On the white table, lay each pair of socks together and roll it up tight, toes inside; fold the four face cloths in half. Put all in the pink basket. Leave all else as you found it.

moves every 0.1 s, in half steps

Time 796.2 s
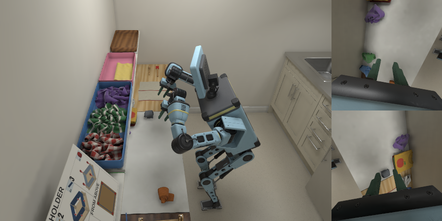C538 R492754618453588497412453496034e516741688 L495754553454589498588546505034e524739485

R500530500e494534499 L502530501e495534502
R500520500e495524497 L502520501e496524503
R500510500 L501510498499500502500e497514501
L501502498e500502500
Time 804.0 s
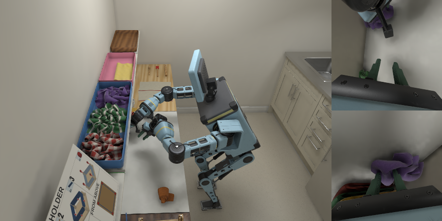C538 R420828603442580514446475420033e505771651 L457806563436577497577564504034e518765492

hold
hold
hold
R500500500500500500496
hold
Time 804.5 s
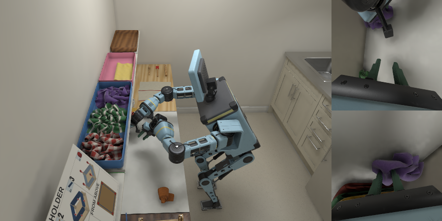C538 R420828603442580514446475420026e505771651 L457806563436577497577564504034e518765492

R500500500500500500496
hold
R500500500500500500497
hold
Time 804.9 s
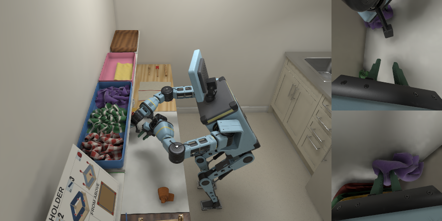C538 R420828603442580514446475420019e505771651 L457806563436577497577564504034e518765492

R500500500500500500496
hold
R500500500500500500496
hold
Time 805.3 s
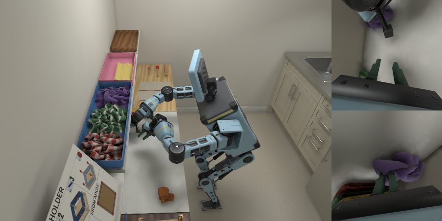C538 R420828603442580514446475420011e505771651 L457806563436577497577564504034e518765492

R500500500500500500497
hold
R500500500500500500497
hold
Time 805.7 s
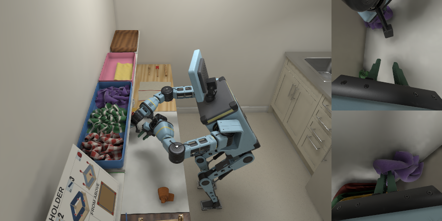C538 R420828603442580514446475420006e505771651 L457806563436577497577564504034e518765492

hold
hold
R509488496496502500500 L506496492504500497500
R516476491493506501506 L516492483507500495500
R525464486487508502500 L523490474511500492500
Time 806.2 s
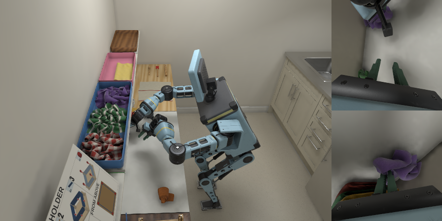C538 R421826602442580513445472422006e505769653 L459805562437578500578563505034e519765489

R534458484485510503500 L527488467512500490500
R540456485486510501500 L528486465513500489500
R543460484485510499500 L529488468515500490500
R546462486485510499500 L527490471516502491500
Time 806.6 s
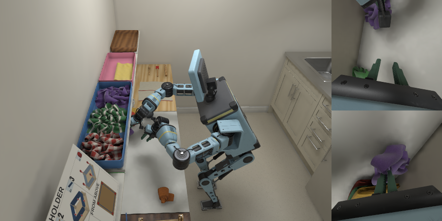C538 R430817599441581508440463429006e505766659 L465803555443582508582556511034e525766479

R547464489486510497500e504478527 L526490473519504490500
R549466490486510497500 L525492475520504488500
R550468491488510498500 L526494477520502488500
R550466491488510498500 L525494479519502490500
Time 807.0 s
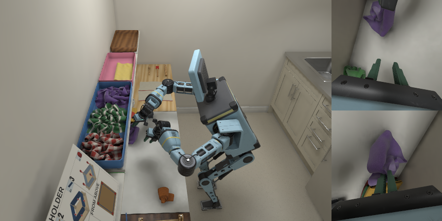C538 R441809597443582503434457438006e506762665 L470801549450584521586547517034e532767469

R549466490486508497500 L524492477519504490500
R548466492486510497500 L524492477519504490500
R548466492486510497500 L523492478519504490500
R548464494485510494500 L523492478519504490500
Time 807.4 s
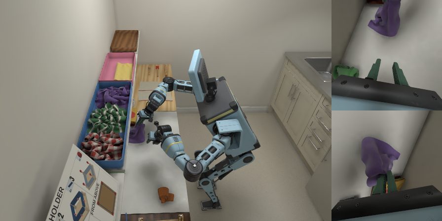C538 R451802595444583498429452448006e507760670 L476799544457583535590539520034e540768462

R548462496484512491500 L523494478520504488500
R547460498483512489500e506478514 L522494480519506490500
R548460499483512486500e507478517 L519494481519508490500
R548460499483512486500e506484514 L518496483519508490500
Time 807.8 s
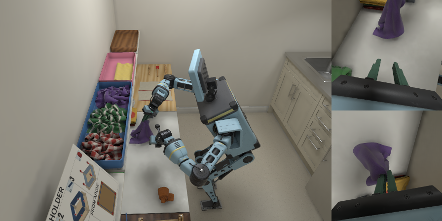C538 R462793595450586492422452461006e508756674 L480798540465580548594528521034e549770455

R547460500484514487500e505494516 L518498483519508490500
R546458500484514487500e505490512 L518494483518508492500e530506482
R546460500484512487500e506490514 L518496483519506490500e529500484
R544456499483512489500e508482515 L517494482519506490500
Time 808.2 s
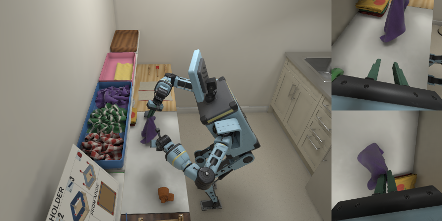C538 R472784595457589485414455475006e509754677 L485797536473574561596519519034e555771451

R544460499483512486500e506492514 L518498483519508490500
R541454499483512486500e507488513 L517494484518508492500
R536454501483512486500 L515494485518508492503
R530450500481512485500 L514496487518510492500
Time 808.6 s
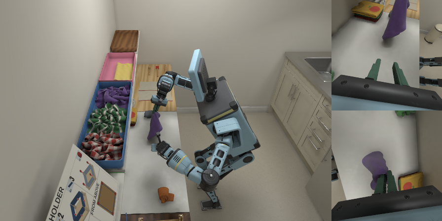C538 R481775595465591477408461489006e511751680 L488796533482566573598510515034e561772449

R527452501480512482500 L513500489518512492505
R524446502480510482500 L509494491518512492500
R522446501481510485500 L508496493516510491500
R518458501485508490500 L506496494513508493500
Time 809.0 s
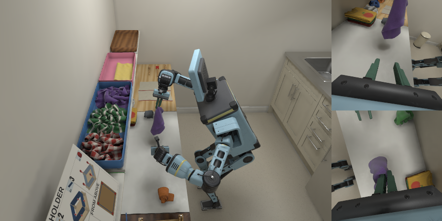C538 R487763595474590466404472501006e512749683 L491795531493557582600502508039e562774449

R512472499490506493500 L505498496509506496500
R504484500 L503500499505504498500
L500500500
R500500500498500499500
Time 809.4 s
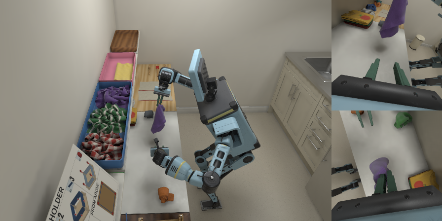C538 R488760595476590463403476505006e513748683 L491795530496553585600500505039e562775449

hold
hold
hold
hold
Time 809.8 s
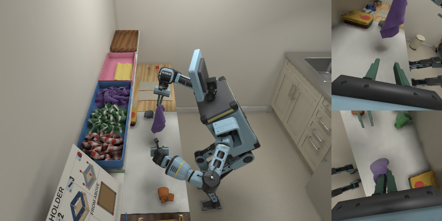C538 R488760595476589462403476505006e513748683 L491795530496553585600500505039e562775449

hold
hold
hold
hold
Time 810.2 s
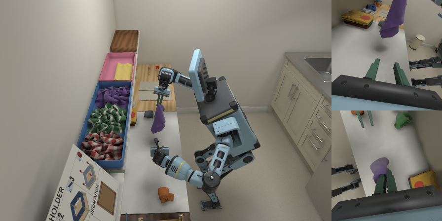C538 R488760595476590462403476505006e513748683 L491795530496553585600500505039e562775449

hold
hold
hold
hold
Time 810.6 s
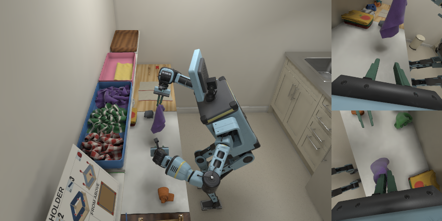C538 R488760595476590462403476505006e513748683 L491795530496553585600500505039e562775449

hold
hold
hold
hold
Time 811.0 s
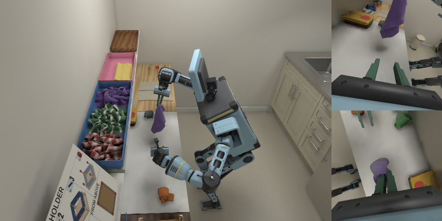C538 R488760595476590462403476505006e513748683 L491795530496553585600500505039e562775449

hold
hold
R500446500
R500394500e505434473
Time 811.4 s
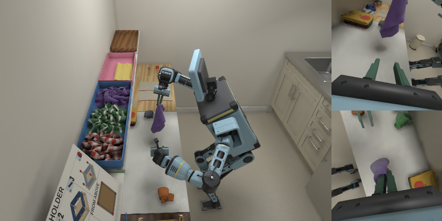C538 R488755595476589462403476505006e513746682 L491795530496553585600500505039e562775449

R503372499e510418464
R501396498
R498518499
R497648501
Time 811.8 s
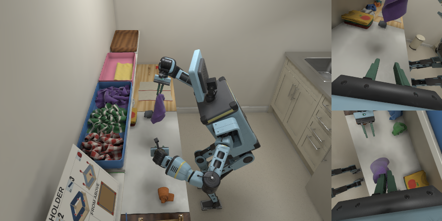C538 R489740594476590463403476505006e514736678 L492794530496553585600500505039e562775449

R498588504e494550524
R499414502e508446477
R505382498
R506536497
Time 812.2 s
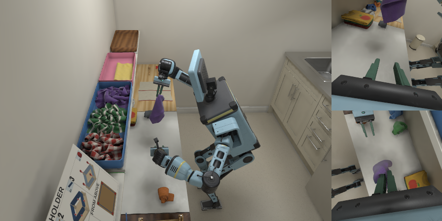C538 R489738595476589462403476505006e514735677 L492794530496553585600500505039e562775449

R497644501
R495560504e499532520
R502438501
R506426497
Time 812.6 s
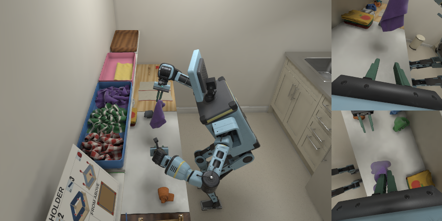C538 R488747595476589462403476505006e513741680 L491795530496553585600500505039e562775449

hold
R496502503
hold
hold
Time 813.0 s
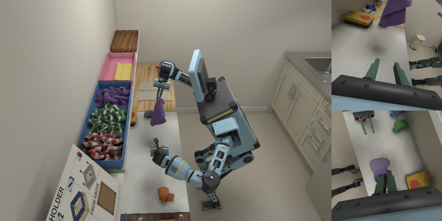C538 R488745595476590462403476505006e513739679 L491795530496553585600500505039e562775449

hold
hold
hold
hold
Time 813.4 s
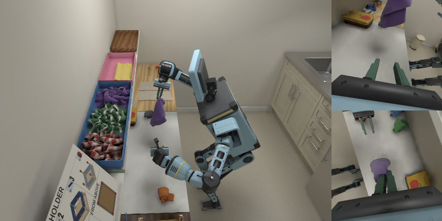C538 R488745595476590463403476505006e513739679 L491795530496553585600500505039e562775449

hold
hold
hold
hold
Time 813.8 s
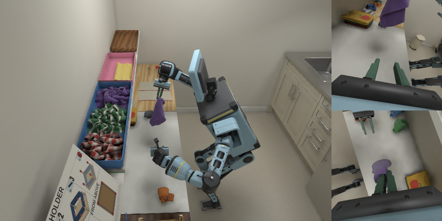C538 R488745595476590463403476505006e513739679 L491795530496553585600500505039e562775449

hold
hold
hold
hold
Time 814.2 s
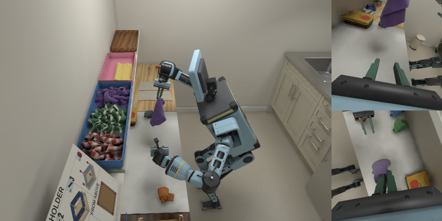C538 R488745595476590463403476505006e513739679 L491795530496553585600500505039e562775449

hold
hold
hold
hold
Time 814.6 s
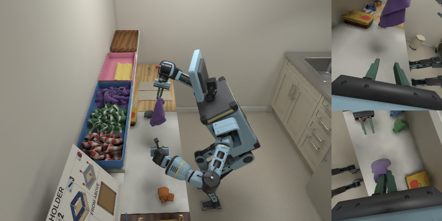C538 R488745595476590463403476505006e513739679 L491795530496553585600500505039e562775449

hold
hold
hold
hold
